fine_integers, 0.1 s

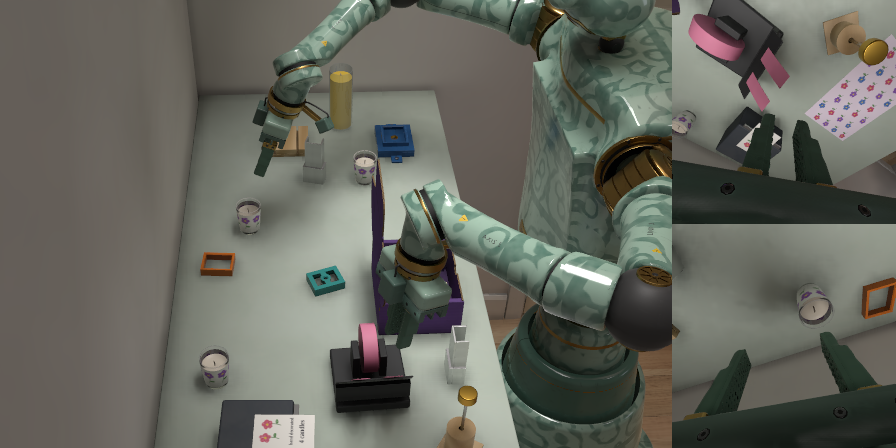R 620 -199 145, 33 -5 -94, 17 98 1, 70. L 427 340 226, 17 7 -98, -42 91 0, 20. Base. Camera 571 1191 1170, -5 -76 -65, -100 6 0
62041,-19885,14465,2482,27918,-297,6956,42652,33953,22565,-6391,28927,559,1977,0,0,0

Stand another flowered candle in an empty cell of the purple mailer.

63310,-16586,12245,1908,27879,-141,6956,42629,33972,22560,-6391,28931,545,1977,-1,-1,-3
